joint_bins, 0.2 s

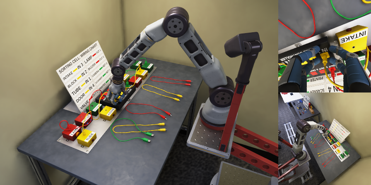R joints -13 31 107 -12 32 -46, 871 105 66, 20 -7 -98, 35 94 0, 23, tips 18 -19 147, 18 20 147, -18 20 146, -18 -20 147. Torso joints 345. Base. Camera 270 1028 930, 35 -72 -60, -91 -42 -2

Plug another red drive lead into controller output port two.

128 126 128 129 130 127 48 128 128 128 128 128 128 128 128 128 128 128 128 128 128 128 128
